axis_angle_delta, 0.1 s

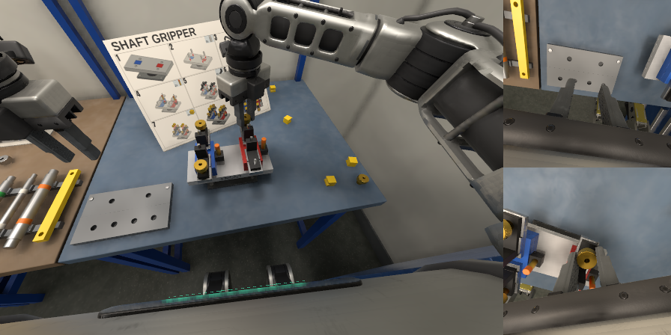R 476 -28 136, 1 1 -100, 62 -79 0, 26. L 344 284 187, 0 0 -100, 2 -100 0, 36. Base. Head -6 54. Camera 112 -7 424, 58 -6 -81, -10 -100 0

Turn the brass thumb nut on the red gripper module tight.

right position: 0.0 0.0 0.0; rotation: 0.02 0.01 -1.00 28.4; gripper: 0.0
base: 0.0 0.0 0.0
head: 0.0 -0.2
